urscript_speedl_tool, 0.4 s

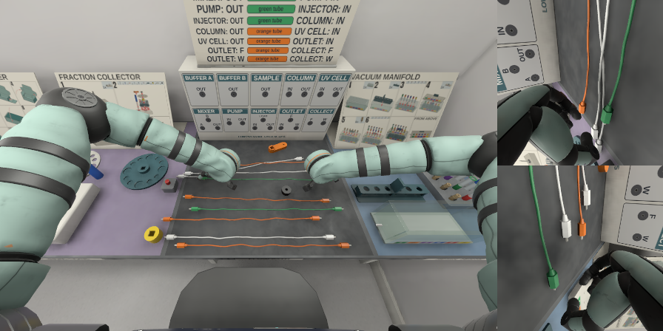R 312 496 351, 71 70 -10, 1 13 99, 13, tips 14 21 91, 14 57 91, 6 37 62. L -182 496 358, -71 70 -9, -1 -13 -99, 12, tips 14 -22 90, 14 -57 92, 5 -37 62. Base. Head 0 46. Camera 1390, 0 78 62, 100 0 0

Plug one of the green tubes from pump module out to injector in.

speedl(in_tool([0.028, 0.004, 0.018, 0.02, 0.00, 0.01]), a=5) # right
rq_move(212) # right
set_thumb([0.000, 0.000, -0.003]) # right
set_index([0.000, 0.000, 0.000]) # right
set_middle([0.000, 0.000, 0.000]) # right
speedl(in_tool([0.036, -0.002, 0.037, 0.09, -0.02, 0.07]), a=5) # left
rq_move(212) # left
set_thumb([0.000, 0.000, 0.000]) # left
set_index([0.000, 0.000, 0.000]) # left
set_middle([0.000, 0.000, 0.000]) # left
set_base([0.000, 0.000, 0.000])
set_head([0.00, 0.00])
